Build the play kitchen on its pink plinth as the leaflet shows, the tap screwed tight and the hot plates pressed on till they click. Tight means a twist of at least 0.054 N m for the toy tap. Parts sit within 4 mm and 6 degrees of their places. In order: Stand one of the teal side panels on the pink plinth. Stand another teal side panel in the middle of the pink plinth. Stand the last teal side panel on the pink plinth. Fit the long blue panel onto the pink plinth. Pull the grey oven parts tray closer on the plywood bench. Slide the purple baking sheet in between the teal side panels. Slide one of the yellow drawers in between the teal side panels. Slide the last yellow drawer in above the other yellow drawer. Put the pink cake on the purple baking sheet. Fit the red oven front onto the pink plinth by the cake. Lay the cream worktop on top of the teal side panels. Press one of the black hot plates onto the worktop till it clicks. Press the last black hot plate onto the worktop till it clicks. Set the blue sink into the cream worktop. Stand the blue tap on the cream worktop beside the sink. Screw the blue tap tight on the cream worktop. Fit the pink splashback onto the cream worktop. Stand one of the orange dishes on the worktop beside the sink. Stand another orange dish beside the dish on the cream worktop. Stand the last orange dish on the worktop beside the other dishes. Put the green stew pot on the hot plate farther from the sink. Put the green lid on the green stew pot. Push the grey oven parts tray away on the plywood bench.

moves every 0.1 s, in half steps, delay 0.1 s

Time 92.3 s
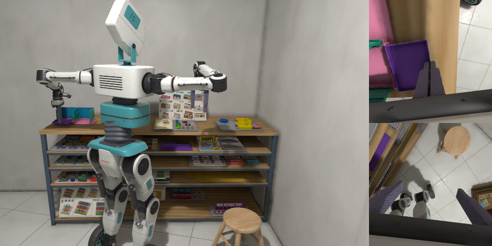C515 R525580649500600500553500415128e546529579 L269626720499600502516502401002e287534650

hold
L500500500
hold
hold
L499500507
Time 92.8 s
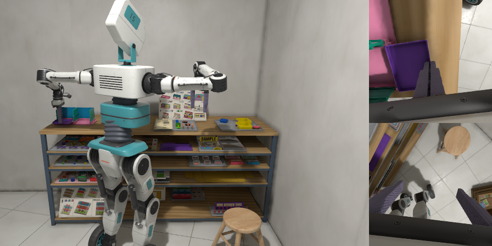C515 R525580649500600500553500415128e546529579 L269626721499600502516502401002e287534651

L501500514
L501500517
L499500516
L502500515
